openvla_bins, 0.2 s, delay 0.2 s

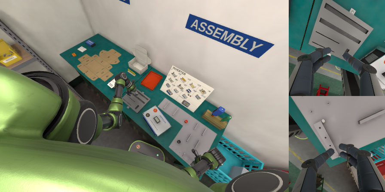R 393 499 811, 13 48 87, 85 -50 15, 12, tips 0 -15 146, 12 14 147, -12 14 146. L -111 -12 998, 1 49 87, 95 27 -16, 30, tips 0 24 146, 12 -23 146, -12 -23 146. Base. Camera 1015, 0 -49 -87

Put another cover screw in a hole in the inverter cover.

134 136 128 127 127 124 26 128 128 128 128 128 128 128 128 128 128 128 128 128 128 128 62 128 128 128 128 128 128 128 128 128 128 128 128
